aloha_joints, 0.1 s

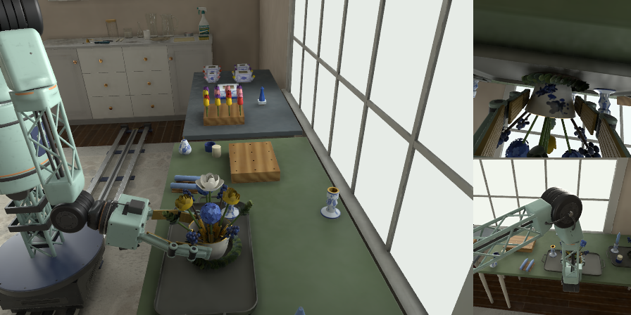R joints 52 72 104 128 70 3, 786 -569 58, 95 -2 -30, 3 100 0, 109. Torso joints 158. Base. Camera 849 -1296 689, 4 88 -48, 100 -6 -3
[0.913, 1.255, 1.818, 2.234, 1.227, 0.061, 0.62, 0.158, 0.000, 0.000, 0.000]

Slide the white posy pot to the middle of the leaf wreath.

[0.909, 1.255, 1.815, 2.238, 1.227, 0.062, 0.61, 0.158, 0.000, 0.000, 0.000]
